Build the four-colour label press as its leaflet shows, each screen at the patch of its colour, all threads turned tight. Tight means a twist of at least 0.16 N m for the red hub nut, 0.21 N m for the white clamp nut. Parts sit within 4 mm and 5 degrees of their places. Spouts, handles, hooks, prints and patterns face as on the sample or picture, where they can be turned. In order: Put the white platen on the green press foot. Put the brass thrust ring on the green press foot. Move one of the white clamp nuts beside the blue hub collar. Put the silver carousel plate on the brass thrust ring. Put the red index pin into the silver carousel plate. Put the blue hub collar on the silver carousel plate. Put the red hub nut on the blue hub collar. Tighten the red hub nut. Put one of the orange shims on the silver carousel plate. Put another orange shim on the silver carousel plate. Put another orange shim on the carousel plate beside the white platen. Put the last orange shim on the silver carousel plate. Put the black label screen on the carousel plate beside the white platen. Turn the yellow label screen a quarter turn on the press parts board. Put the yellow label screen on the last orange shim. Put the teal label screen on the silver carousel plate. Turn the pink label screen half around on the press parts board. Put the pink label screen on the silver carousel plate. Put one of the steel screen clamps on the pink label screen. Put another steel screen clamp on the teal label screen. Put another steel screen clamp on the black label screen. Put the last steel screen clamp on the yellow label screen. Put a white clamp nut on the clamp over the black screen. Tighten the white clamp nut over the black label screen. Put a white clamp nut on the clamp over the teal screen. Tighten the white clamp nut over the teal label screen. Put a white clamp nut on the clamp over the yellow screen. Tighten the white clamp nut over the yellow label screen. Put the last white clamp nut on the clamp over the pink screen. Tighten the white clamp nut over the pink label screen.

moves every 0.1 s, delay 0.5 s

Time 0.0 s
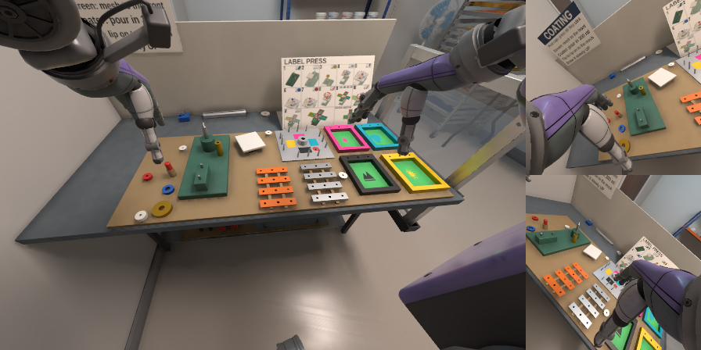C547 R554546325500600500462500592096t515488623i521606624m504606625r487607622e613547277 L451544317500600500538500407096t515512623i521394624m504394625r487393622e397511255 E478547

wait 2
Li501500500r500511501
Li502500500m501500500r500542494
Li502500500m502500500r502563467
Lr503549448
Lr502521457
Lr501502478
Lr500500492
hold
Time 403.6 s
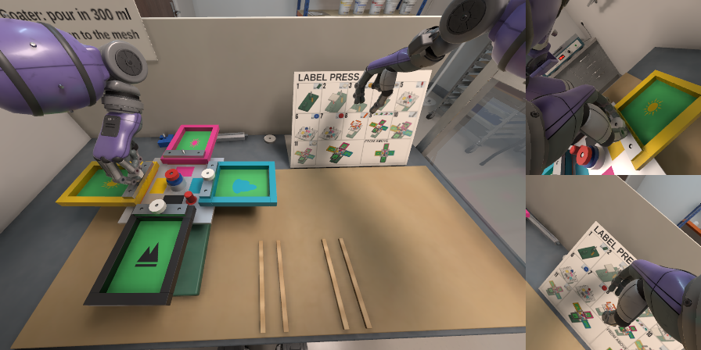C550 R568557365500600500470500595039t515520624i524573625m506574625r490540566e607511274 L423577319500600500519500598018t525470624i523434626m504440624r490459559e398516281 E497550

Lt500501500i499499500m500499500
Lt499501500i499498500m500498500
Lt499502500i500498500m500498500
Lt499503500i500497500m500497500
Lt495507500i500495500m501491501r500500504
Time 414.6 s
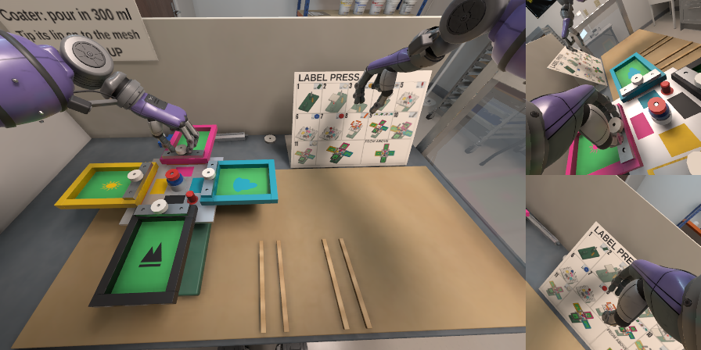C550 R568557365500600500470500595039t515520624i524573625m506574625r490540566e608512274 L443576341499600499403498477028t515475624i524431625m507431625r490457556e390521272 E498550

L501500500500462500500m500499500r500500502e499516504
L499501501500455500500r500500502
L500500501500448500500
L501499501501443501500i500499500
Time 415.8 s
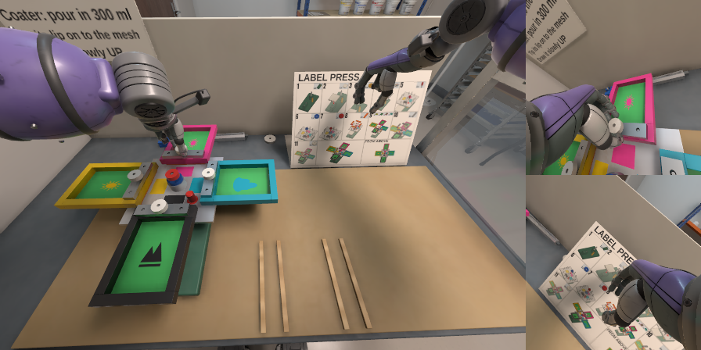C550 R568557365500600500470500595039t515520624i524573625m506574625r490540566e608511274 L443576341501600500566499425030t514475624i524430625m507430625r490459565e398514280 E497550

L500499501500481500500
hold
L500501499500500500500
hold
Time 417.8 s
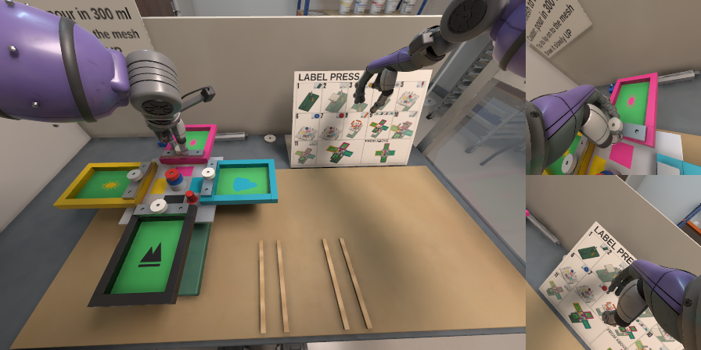C550 R568557364500600500470500595039t515520624i524573625m506574625r490540566e608511274 L443576340500600499557499418021t516471624i524435625m506434624r490459561e399504278 E497550

L499499501500539499500t500488496r500499499
L499500501500538499500t500486496
L499500501500538499500t500485496m500507498
L499499501500541500500t500482495i498508498
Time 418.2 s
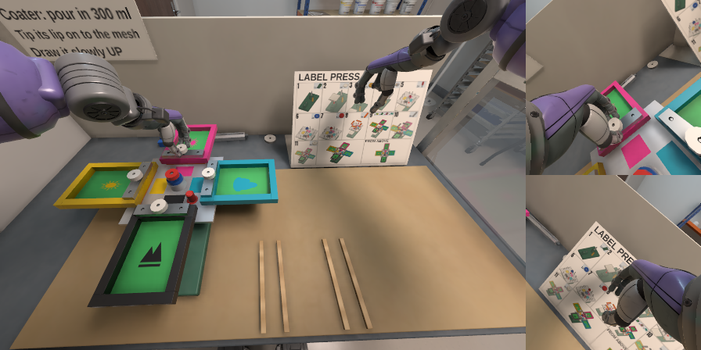C550 R568557364500600500470500595039t515520624i524573625m506574625r490540566e608511274 L443576340499600499483499402022t515471624i524434625m506434625r490458557e387509265 E497550

L499499501500547500500t500483495
L500500501500552500500m500507497
L500500502500555500500t499485495e532510538
L500500502500559500500t499486496i499508498m500506498
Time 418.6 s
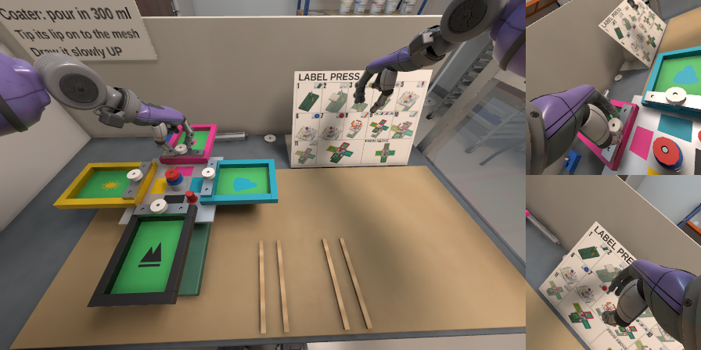C550 R568557364500600500470500595039t515520624i524573625m506574625r490540566e608511274 L443576340500600499433499425022t515472624i524435625m506434625r490457556e385513264 E498550

L500499501500560500500t499487496e550503544
L501499501500560500500
L501499501500561501500
L501499500499556502500t499490497i499506498m500505498
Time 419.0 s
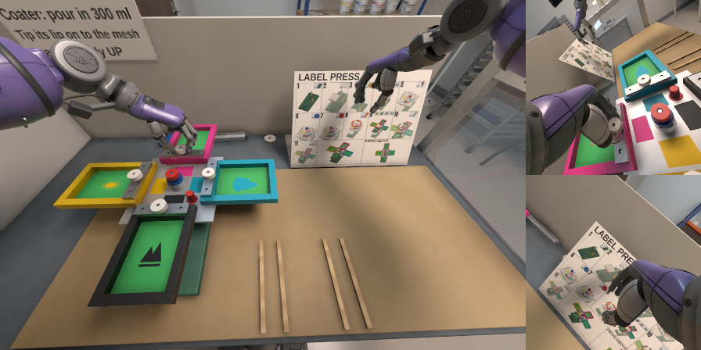C550 R568557364500600500470500595039t515520624i524573625m506574625r490540566e608511274 L443576340500600500402500481022t516471624i523434625m506434625r490457556e390520272 E497550

L501499500499536502500t499497499i500502499m500502499e534498516
L500499500499511502500t500501500i500499500m500499500
L499499500500480502500t500501500i500498500m500498500
L499500500500455501500t500502500i500498500m500498500e462499482
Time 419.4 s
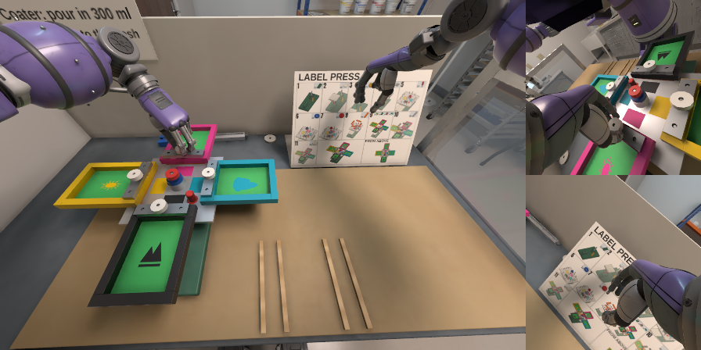C550 R568557364500600500470500595039t515520624i524573625m506574625r490540566e608511274 L443576341501600500421501561022t516471624i524434626m506433625r490457556e408523289 E498550

L498500499500442501500t500502500i500498500m500498500
L498499499500439501500m500498500e444497464
L499499499500439500500e447494459
L500500499500441499500m500501500
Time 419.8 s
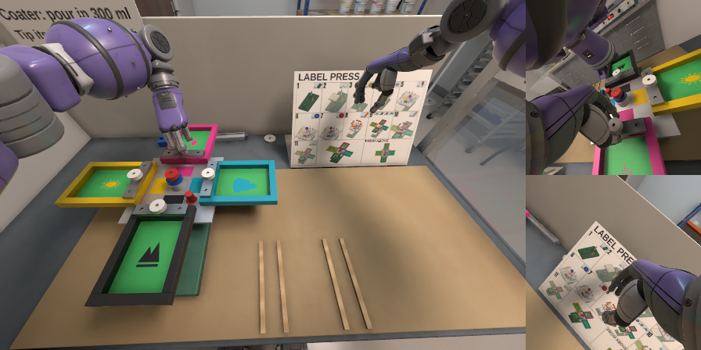C550 R568557364500600500470500595039t515520624i524573625m506574625r490540566e607511274 L443576341501600499462501592024t516472624i524433625m506433625r490457556e422523296 E497550

L500500498500443499500e462490459
L500499499500446500500
L501499499500451500500e482483472
L501500499501457499500t500501500
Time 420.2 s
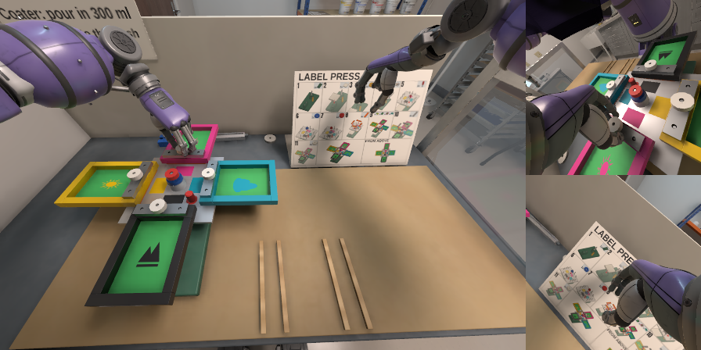C550 R568557364500600500470500595039t515520624i524573625m506574625r490540566e608511274 L443576341499600500409499543029t516474624i524430626m506430625r490457556e404522285 E497550

L500500499501461499500r500500501e495480486
L500500499500462500500r500501505e498485492
L501500499500463500500r500503506e498500497
L501501500500462500500t499501500r500502506e498514502
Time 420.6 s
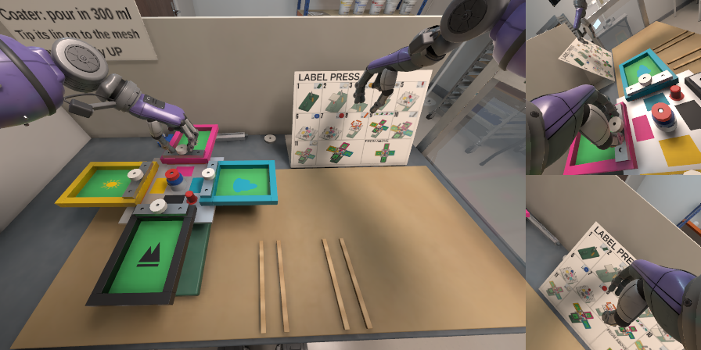C550 R568557365500600500470500595039t515520624i524573625m506574625r490540566e608511274 L443576341499600499407499463029t516474624i524430626m506430625r490457556e388518270 E497550

L500500501500458500500r500501505e503517510
L500499501500449501500
L501500501500442501500r500500502
L501499502501441501500
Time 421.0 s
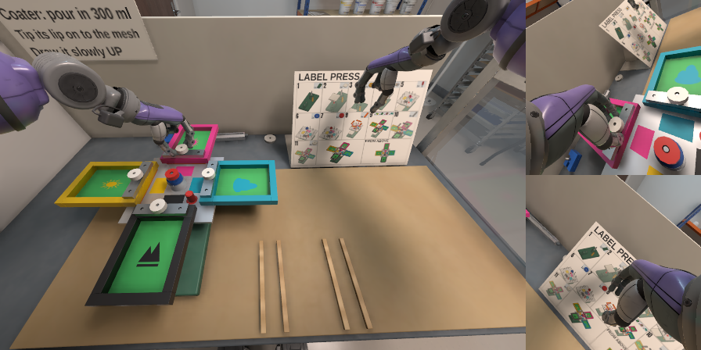C550 R568557365500600500470500595039t515520624i524573625m506574625r490540566e608511274 L443576340500600499444499417030t516475624i524430626m506431625r490458557e385511263 E498550

L500500501500440501500r500500501e539494540
L500500501500441501500e543493538
L500500501500441501500e544494534
L501500500499440501500e548488530
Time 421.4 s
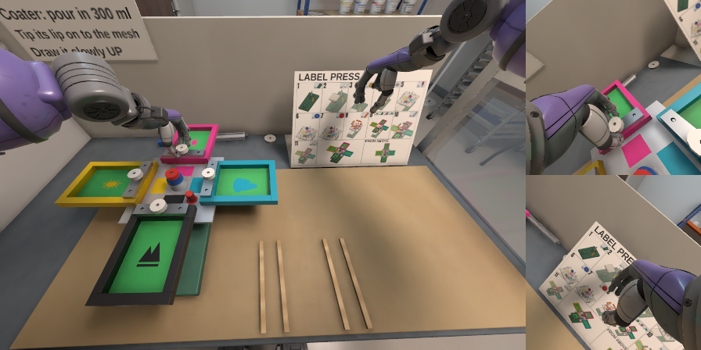C550 R568557364500600500470500595039t515520624i524573625m506574625r490540566e608511274 L443576340500600498503498400031t515476624i524430626m506431625r490460565e387515267 E498550

L501500500499439501500e550481525
L500500500499439501500e545486519
L500498501500453501500e535492514
L500500500499477501500
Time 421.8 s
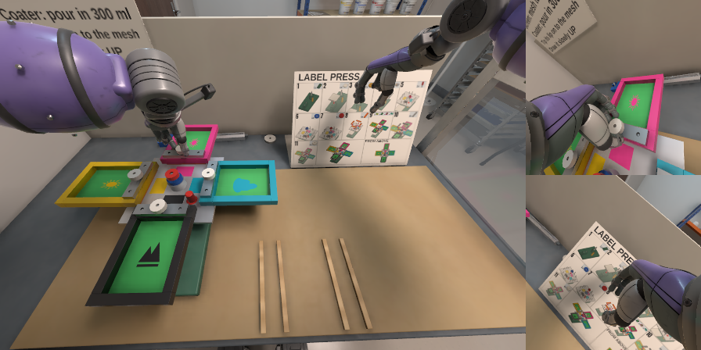C550 R568557364500600500470500595039t515520624i524573625m506574625r490540566e608511274 L443576341501600500577499436031t515476624i524430626m506431625r490460566e401513282 E497550

hold
L500500499500500500500
hold
hold
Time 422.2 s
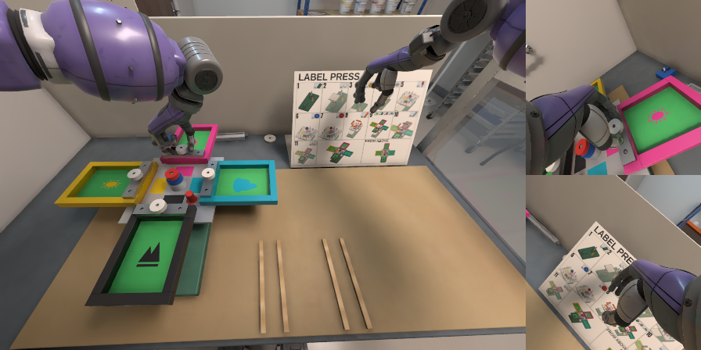C550 R568557364500600500470500595039t515520624i524573625m506574625r490540566e607511274 L443576341501600500598499518031t515476624i524430626m506431625r490460566e420508293 E498550

Lt500496500i500506500m500505500
L500500500500504500500
L499500500500524500500t500496500
L499500500500545499500t501495499i499502499m500502499
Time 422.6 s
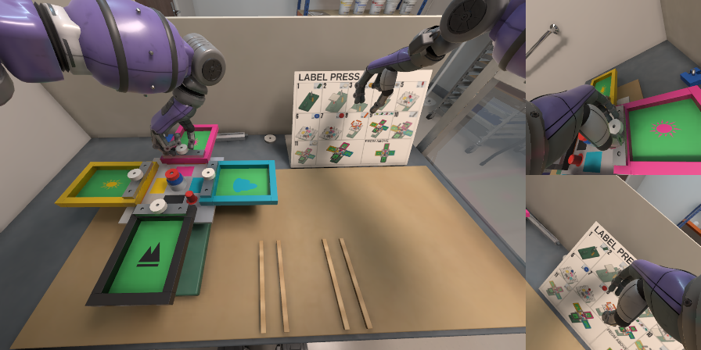C550 R568557364500600500470500595039t515520624i524573625m506574625r490540566e608511274 L443576341500600499593500538031t515476624i524430626m506431625r490460566e424508294 E498550

L499500500500556499500t501484496i498507498m500507497r500500498e470485481
L500500499500558500500t501475491i498511496m500510495r500500497
L499500499500559500500t500476492i499510497r500500497
L499500499500560499500t499477493i499511497m500511496r500500497
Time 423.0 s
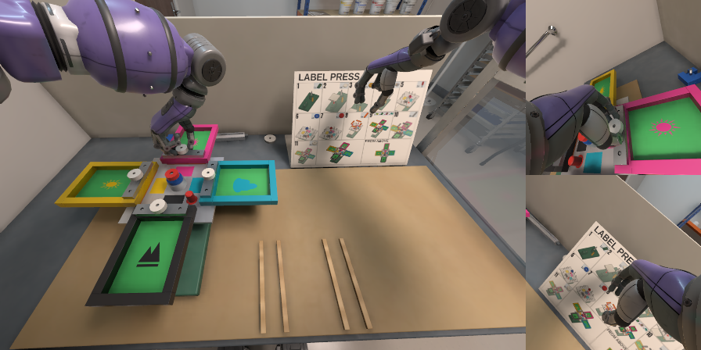C550 R568557364500600500470500595039t515520624i524573625m506574625r490540566e608511274 L443576341500600499595500532025t515474624i524435626m506434626r490460566e424507294 E498550

L498500499500559499500t498478493r500500497
L498500499500559499500t498480493i498509497m500510496r500500497
L498500499500557500500t497483495i498508498m500508497r500499497
L498500499500554500500t497487496i499506498m500507498r500499497
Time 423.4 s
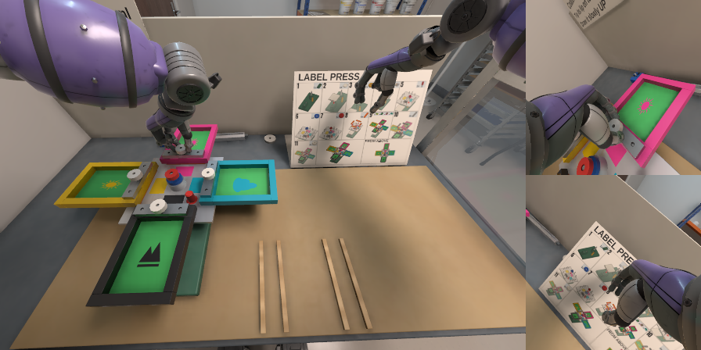C550 R568557364500600500470500595039t515520624i524573625m506574625r490540566e607511274 L443576341500600499589500454021t517472624i524436625m506435625r490460564e412503287 E498550

L498500500500547499500t497489497m500506498e482508478
L498500500500543499500t497490497i499505498r500499498
L498500500500539499500i499505499
L498500501500538499500t498489497r500499499
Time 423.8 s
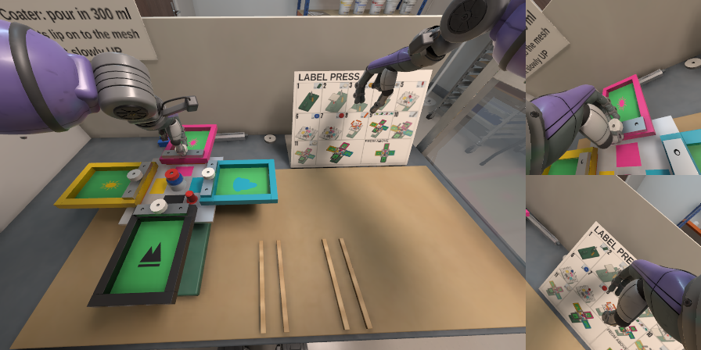C550 R568557364500600500470500595039t515520624i524573625m506574625r490540566e607511274 L443576341500600499523499403021t517472624i524436625m506435625r490460560e394506273 E497550

L498500501500538499500t499486496i499507498m500509497r500499499
L498500502500538499500t499485496
L498500502500541499500
L499500502500548499500m499508497
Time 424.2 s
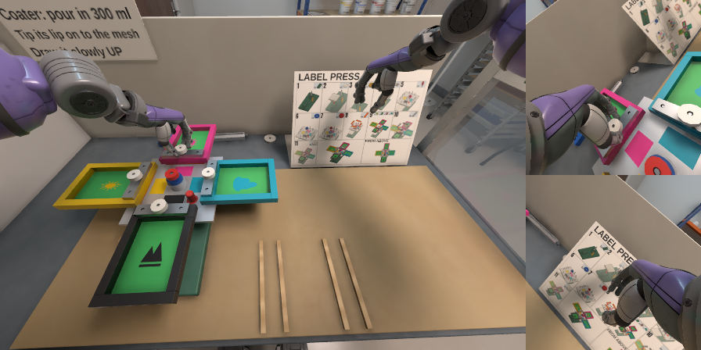C550 R568557364500600500470500595039t515520624i524573625m506574625r490540566e607511274 L443576340499600499458499409022t515472624i524436625m506434625r490458557e386510264 E497550

L499500502499554499500e527512536
L500500503499557499500
L500499503500559499500
L501499503500559499500e551504541
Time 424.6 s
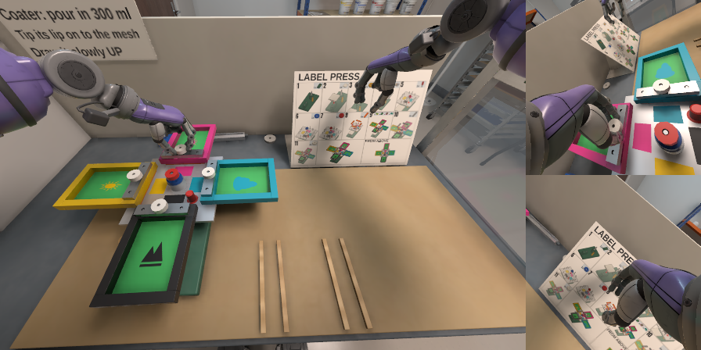C550 R568557364500600500470500595039t515520624i524573625m506574625r490540566e608511274 L443576340499600500417499445022t516472624i524436625m507435625r490457556e385516265 E497550

L501500502500560500500t497487496
L502499502500559500500
L502499502499550500500t498492498i499504499m500505498
L502499502499529500500t500499500i500501500m500501500
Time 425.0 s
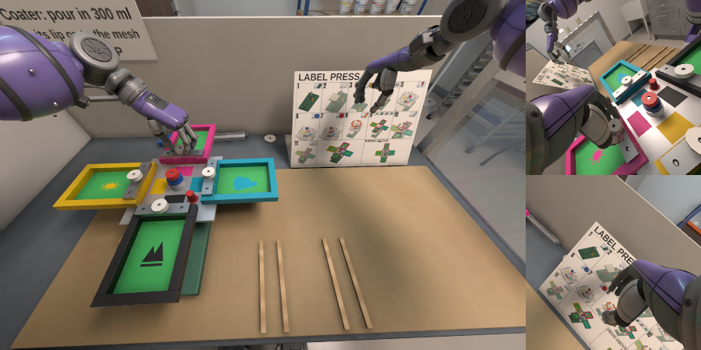C550 R568557364500600500470500595039t515520624i524573625m506574625r490540566e608511274 L443576340500600500402500519022t516472624i524436625m506434625r490457556e395521278 E497550

L501499501500502501500t500501500i500499500m500499500e505495502
L500500500500471501500t500502500i500499500
L499500500500449500500t500502500i500499500m500499500
L499500500500441500500t500502500i500499500m500499500e447499470
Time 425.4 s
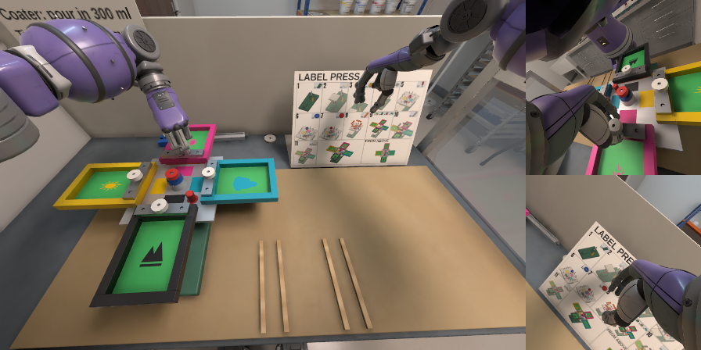C550 R568557364500600500470500595039t515520624i524573625m506574625r490540566e608511274 L443576341500600500449500586022t516472624i524435625m506434625r490457556e415523293 E498550

L499499500500440500500i500498500
L500499500500440499500i499499499m500500499e450494459
L500499499500440499500m500500499
L500499499500442499500
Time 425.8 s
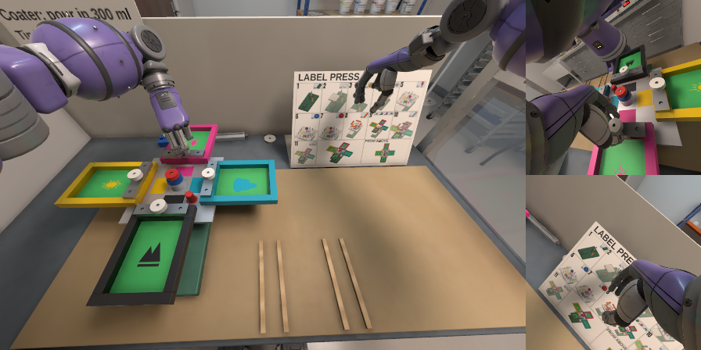C550 R568557365500600500470500595039t515520624i524573625m506574625r490540566e607511274 L443576341499600500439500579026t517473624i525433626m506432626r490457556e418523294 E497550

Re500499500 L500499500501445499500i500501500e474487465
L501499500501452499500e484481474
L501499500501458499500
L500501499500461499500
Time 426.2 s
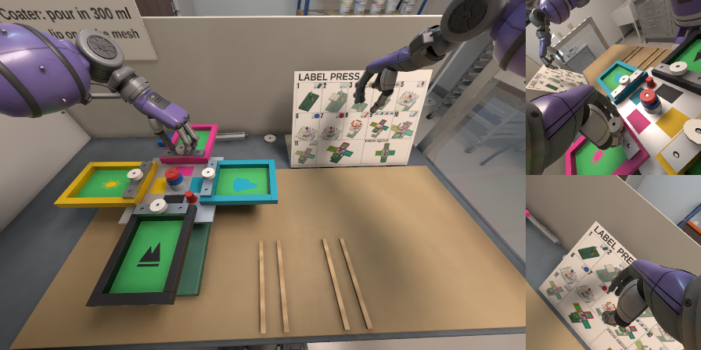C550 R568557364500600500470500595039t515520624i524573625m506574625r490540566e608511274 L443576341499600500400499507029t517475624i525431625m506430625r490457556e397521280 E497550

L500500499500462499500e498490493
L501500500500463500500e498502498
L500500500500462500500e501511505
L500500501500458500500
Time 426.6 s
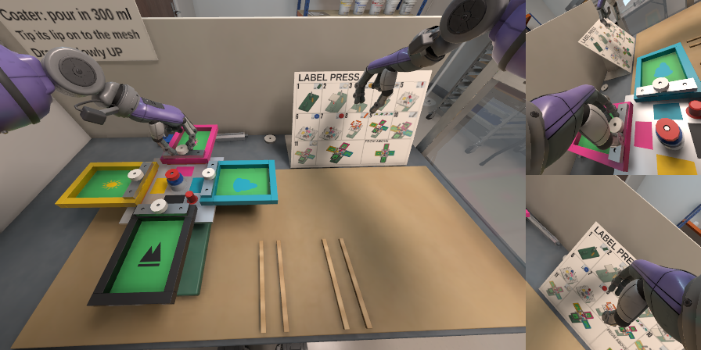C550 R568557365500600500470500595039t515520624i524573625m506574625r490540566e608511274 L443576341499600499422499438029t517475624i524431625m506430625r490457556e386516266 E498550

L500500501500452500500i500499500r500501502
L501499501500448501500e523492529
L501499501500443501500r500501503
L500500501500441501500t499501500r500501505e540490539
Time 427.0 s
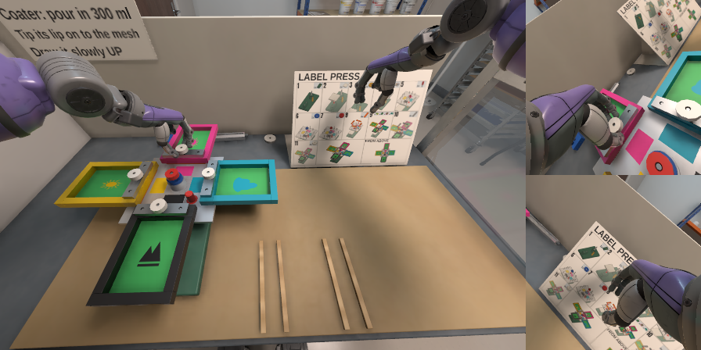C550 R568557365500600500470500595039t515520624i524573625m506574625r490540566e608512274 L443576340500600499465499406029t517475624i524431625m506430625r490457556e385513263 E497550

L500501501500440501500r500501505
L500500501500441501500i499500500r500501505
L501500500499440501500e545498530
L501501500499440501500e547487524
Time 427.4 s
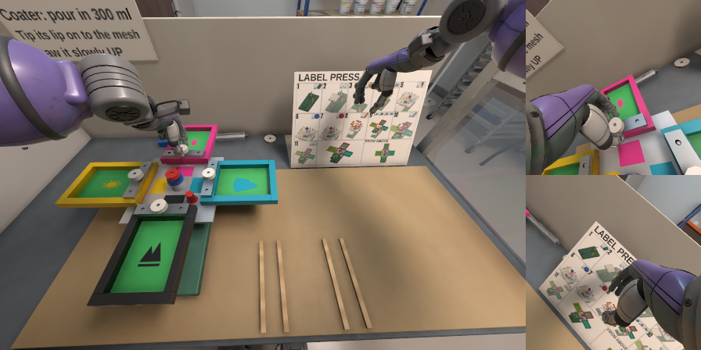C550 R568557365500600500470500595039t515520624i524573625m506574625r490540566e608511274 L443576340500600499534499406030t517475624i524431625m506430625r490458557e390513271 E498550

L501499500499440501500e545486519
L501498501500453501500e535491513
L500500501500476500500r500500501
hold
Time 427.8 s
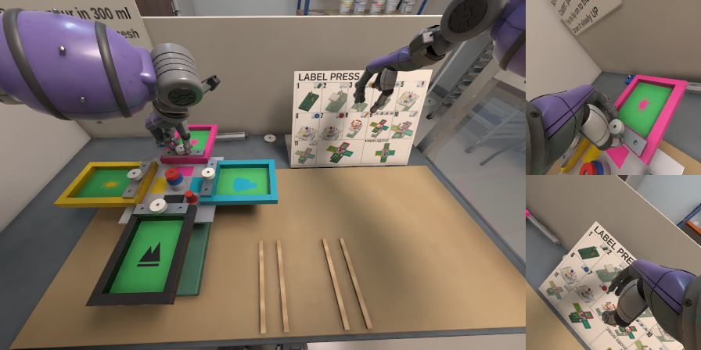C550 R568557364500600500470500595039t515520624i524573625m506574625r490540566e608511274 L443576341501600500593499464031t515476624i524430625m506430625r490460564e406511285 E497550

Lr500500501
Lr500500501
L501500500t500496500i500504500m500504500
hold
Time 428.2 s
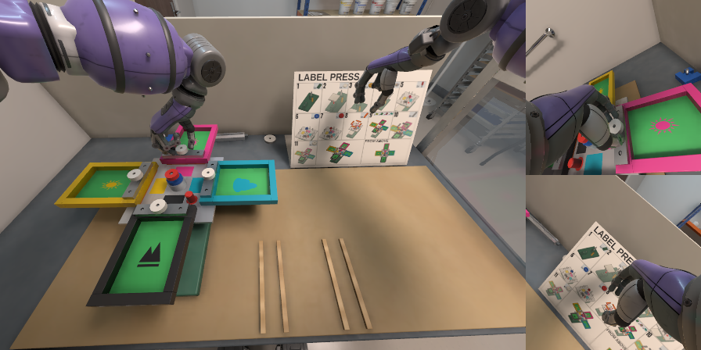C550 R568557364500600500470500595039t515520624i524573625m506574625r490540566e607511274 L443576341500600499593501536031t515476624i523430625m506430625r490460564e423507294 E497550

L500500500500513500500t499496500i500504500m500504500
L500500499500536500500t500495499i500501500m500501500e483487489
L499500499500553500500t501482495i499507498m500507497r500500498
L499500499500558500500t502472490i498512496m500513495r500500497e466486478
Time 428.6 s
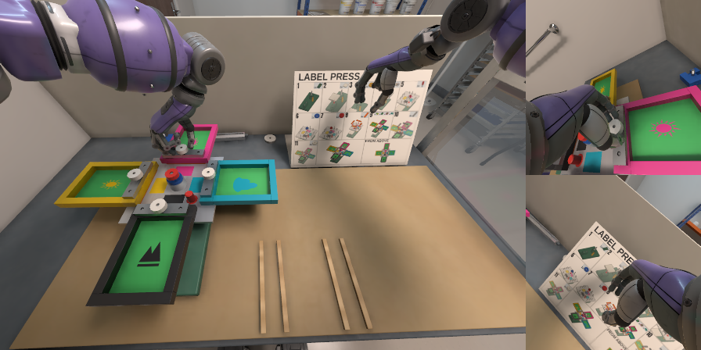C550 R568557364500600500470500595039t515520624i524573625m506574625r490540566e608511274 L443576341500600500593500538031t515476624i523430625m506430625r490460566e424507294 E497550

L499500499500558499500t502471489i498512496m500513495r500500497
L499500499500559499500i498513496m500513495r500500497e454503470
L499500499500558499500t501473490i499513496r500500497
L499500499500558499500t500476491i499512496m499512495r500500497
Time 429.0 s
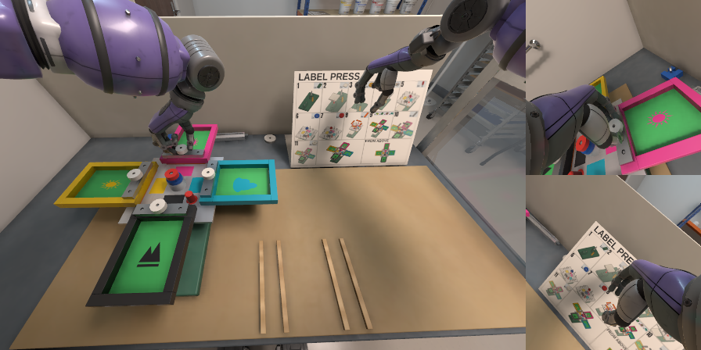C550 R568557364500600500470500595039t515520624i524573625m506574625r490540566e607511274 L443576341500600500600500504024t516473624i524434625m506434625r490460566e421505292 E498550

L499500500500558499500t500478493i499511497m499511496r500500497
L499500500500554499500t499482494i498509498m500509497r500499497e467519467
L499500500500551499500t499484495i498508498m500508497
L499500500501545499500t499486496i499507498m500507497r500499498
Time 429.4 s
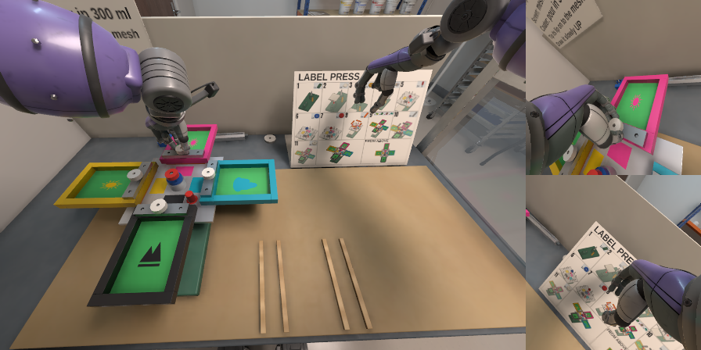C550 R568557364500600500470500595039t515520624i524573625m506574625r490540566e608511274 L443576340500600499570499428021t517471624i523435625m506435625r490460562e405502282 E497550

L498500500500541499500t499488497r500499498
L498500500500538499500
L499500501500537499500t500486496m500508497r500499499e501507504
L499500501500537499500t500485495i498508498m500509497
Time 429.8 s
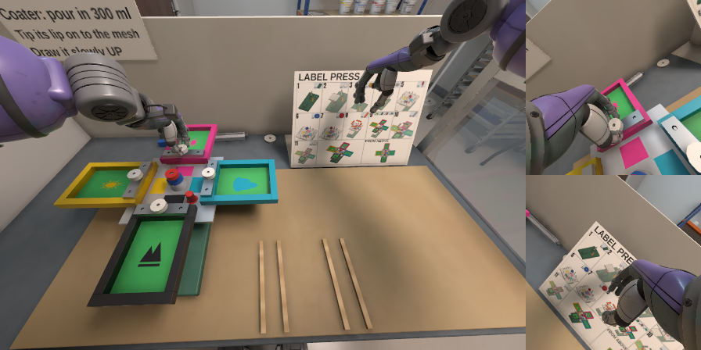C550 R568557364500600500470500595039t515520624i524573625m506574625r490540566e608511274 L443576340500600499495499400021t516471624i524434625m506434625r490459558e389508268 E497550

L499499501500539500500t500484495
L499500501500545500500
L499500501499551500500t500483495i499509497e522511531
L499500501499556499500
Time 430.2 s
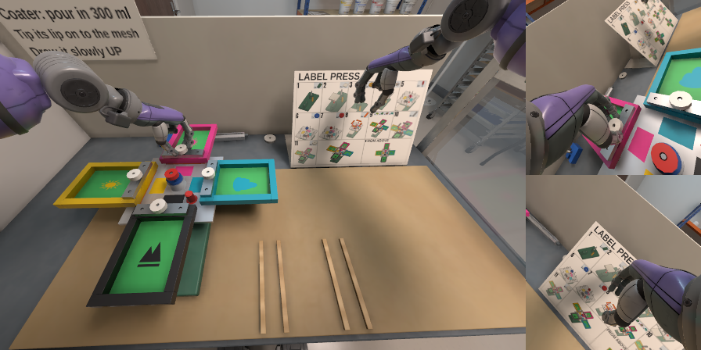C550 R568557364500600500470500595039t515520624i524573625m506574625r490540566e608511274 L443576340500600500440500420022t516471624i524435625m506434625r490458556e384513263 E497550

L500500501499558499500
L500500501500560500500t499484495e548507544
L500499501500560500500
L501499501500559501500
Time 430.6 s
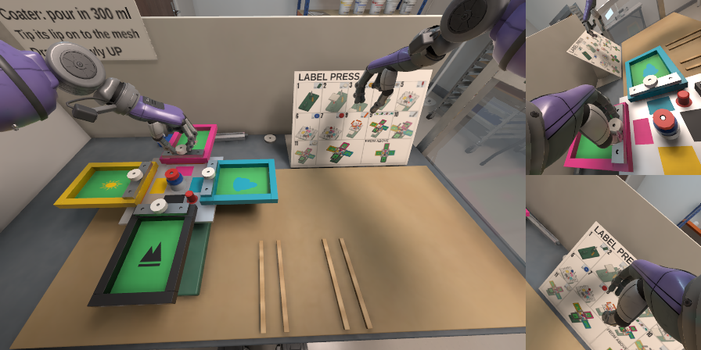C550 R568557364500600500470500595039t515520624i524573625m506574625r490540566e608511274 L443576340499600500405499468022t516471624i523434625m506434625r490457556e387518268 E497550

L501499501499558501500t499485496i499508498e555499528
L501499500499540501500t500494499i499503500m500504499
Lt500501500i500499500m500499500
L499499500500485501500i500499500
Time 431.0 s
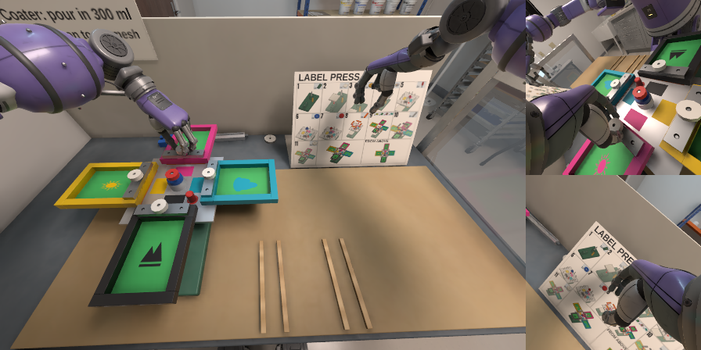C550 R568557364500600500470500595039t515520624i524573625m506574625r490540566e608511274 L443576341500600500413500549022t516471624i524434625m506434625r490457556e402522285 E498550

L499500500500458501500t500501500i500498500m500498500
L498500499500444501500t500501500i500498500m500498500e450499474
L499500499500441500500
L500499499500440500500e448494461
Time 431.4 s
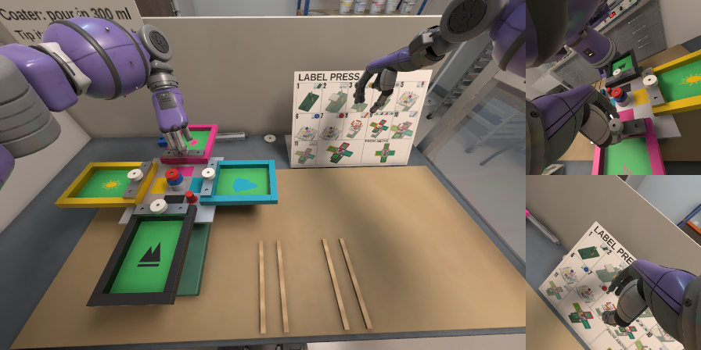C550 R568557364500600500470500595039t515520624i524573625m506574625r490540566e607511274 L443576341501600500463501593023t516472624i524434625m506434625r490457556e421523296 E497550

L500499499500441499500
L500499499500442499500e461490459
L499500499500444499500t500501500i500501500r500501502
L500500500500450499500t500502500r500501503e480484470
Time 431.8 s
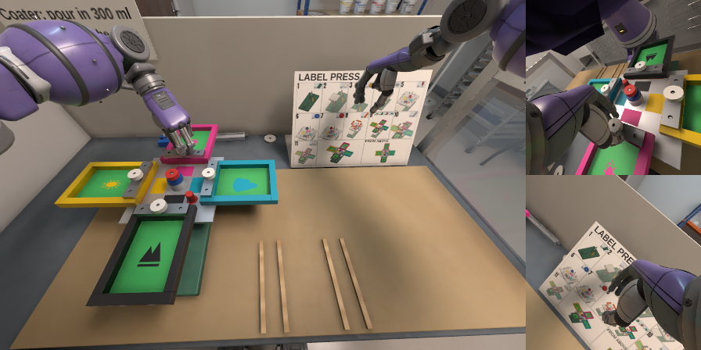C550 R568557364500600500470500595039t515520624i524573625m506574625r490540566e608511274 L443576341499600500417499556028t516473624i524431625m506431625r490457556e410523290 E498550

L501500500501456499500
L501499500501461500500t500501500e495478486
L500501499500463500500
L501500499500463500500e498495495
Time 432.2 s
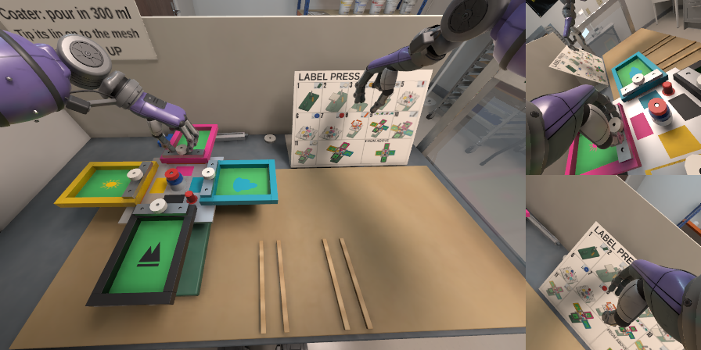C550 R568557364500600500470500595039t515520624i524573625m506574625r490540566e608511274 L443576340499600499403499476028t516474624i524431625m506430625r490457556e391520274 E498550

L501500500500463500500e498511501
L499500501500460500500
L499499501500455500500
L501500501500450500500
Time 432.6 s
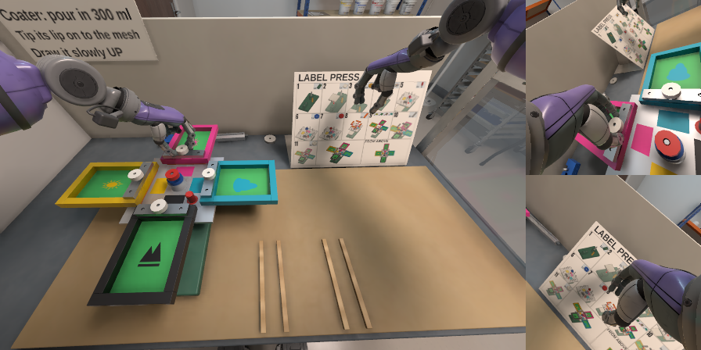C550 R568557365500600500470500595039t515520624i524573625m506574625r490540566e608511274 L443576341499600500435499424029t516475624i524431625m506430625r490458558e385513264 E498550

L501500501501446501500
L501500501500442501500e534493537
L501500501500441501500i500499500r500501503e542492539
L501500501500440501500t499501500r500501505
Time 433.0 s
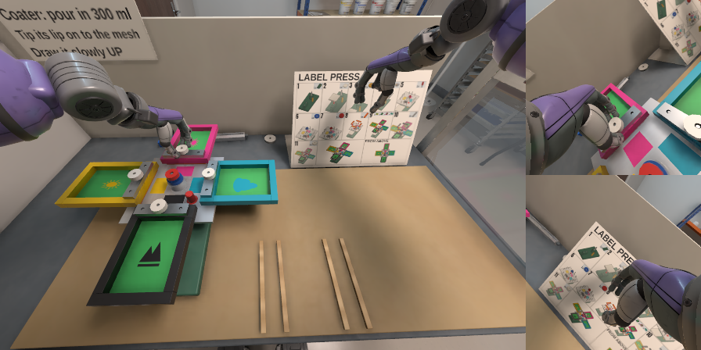C550 R568557365500600500470500595039t515520624i524573625m506574625r490540566e608511274 L443576340500600499486499401029t516475624i524431625m506430625r490458558e385513264 E498550

L500500500500439501500r500501505e543500532
L500500500499440500500e543498527
L500500500499440500500e544491522
L501500500499443501500e542490517
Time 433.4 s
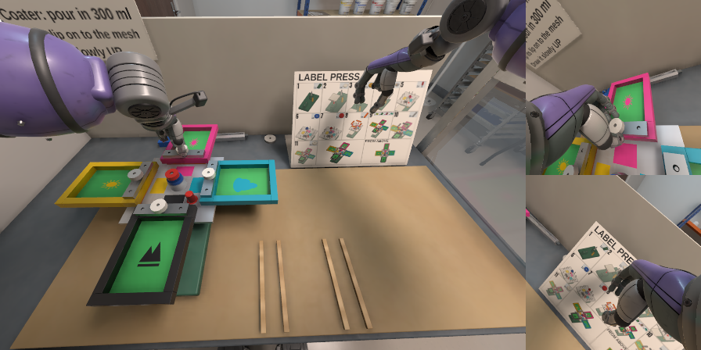C550 R568557364500600500470500595039t515520624i524573625m506574625r490540566e608511274 L443576340501600499560499420029t516475624i524432625m506430625r490458559e395511276 E498550

L501499501500463501500
L501500500500484500500
Lr500500501
hold
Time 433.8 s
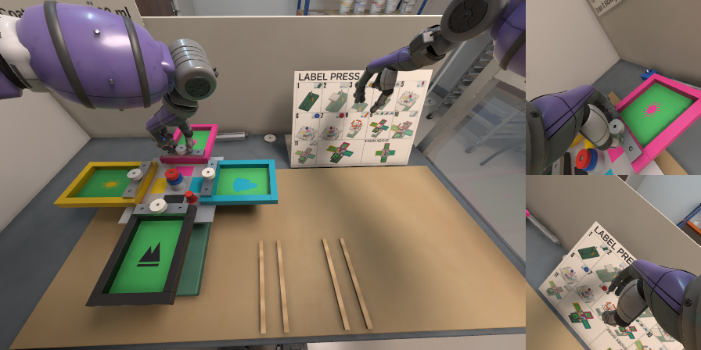C550 R568557364500600500470500595039t515520624i524573625m506574625r490540566e608511274 L443576340501600500600499494031t515476624i524431625m506430625r490460564e413510289 E497550

Lt500498500i500502500m501502500r500500502
Lt500495500i500505500m501505500
L499500501500503500500
L499500500500522500500t500499500i499500500m500501500e492490494
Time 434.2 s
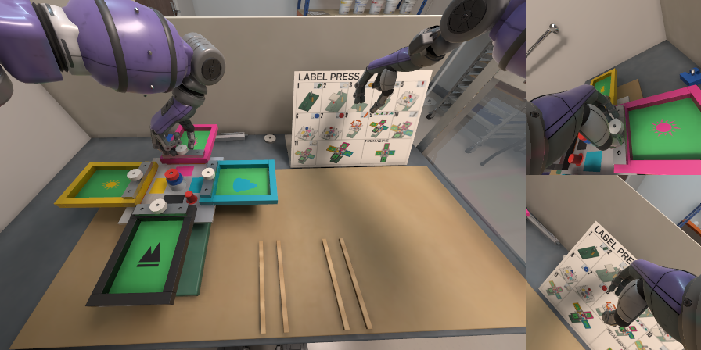C550 R568557364500600500470500595039t515520624i524573625m506574625r490540566e608511274 L444576341500600499593500538031t515476624i524431625m506430625r490460564e424508294 E497550

L499500500500544500500t501488497i499504499m499505498r500500498
L499500499500556500500t502478493i498509497m499509496r500500497
L499500499500560500500t501474491i499511496m499511495r500500497e463488476
L499500499500559499500i499512497m500511496r500500497
